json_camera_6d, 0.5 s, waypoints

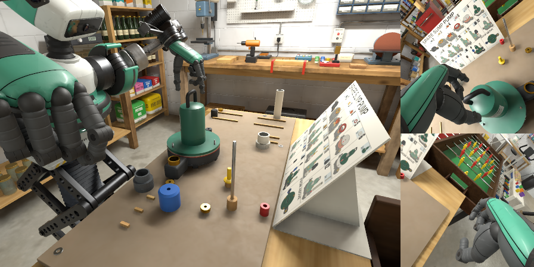R -141 31 240, 3 90 43, 94 13 -32, 25, tips 16 19 106, 16 74 108, 6 43 74, -10 40 66, -21 39 60. L -33 -144 710, 2 90 44, -92 -16 36, 49, tips 15 -6 126, 20 -92 127, 5 -48 103, -10 -40 66, -21 -39 59. Base. Camera 1254, -3 -90 -43
{"right": {"position": [-0.141, 0.031, 0.240], "rotation": [0.345, -0.415, 0.842, 0.938, 0.128, -0.321], "gripper": 0.025, "thumb": [0.016, 0.019, 0.106], "index": [0.016, 0.074, 0.108], "middle": [0.006, 0.043, 0.074], "ring": [-0.010, 0.040, 0.066], "little": [-0.021, 0.039, 0.060]}, "left": {"position": [-0.033, -0.144, 0.710], "rotation": [-0.395, 0.411, -0.822, -0.918, -0.156, 0.364], "gripper": 0.049, "thumb": [0.015, -0.006, 0.126], "index": [0.020, -0.092, 0.127], "middle": [0.005, -0.048, 0.103], "ring": [-0.010, -0.040, 0.066], "little": [-0.021, -0.039, 0.059]}, "base": [0.000, 0.000, 0.000]}

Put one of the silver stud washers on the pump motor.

{"right": {"position": [-0.141, 0.031, 0.240], "rotation": [0.345, -0.415, 0.842, 0.938, 0.128, -0.321], "gripper": 0.024, "thumb": [0.016, 0.020, 0.106], "index": [0.016, 0.075, 0.108], "middle": [0.006, 0.043, 0.074], "ring": [-0.010, 0.040, 0.066], "little": [-0.021, 0.039, 0.060]}, "left": {"position": [-0.033, -0.144, 0.710], "rotation": [-0.395, 0.411, -0.822, -0.918, -0.156, 0.364], "gripper": 0.070, "thumb": [0.015, 0.012, 0.123], "index": [0.015, -0.102, 0.125], "middle": [0.006, -0.044, 0.075], "ring": [-0.010, -0.040, 0.066], "little": [-0.021, -0.039, 0.059]}, "base": [0.000, 0.000, 0.000]}
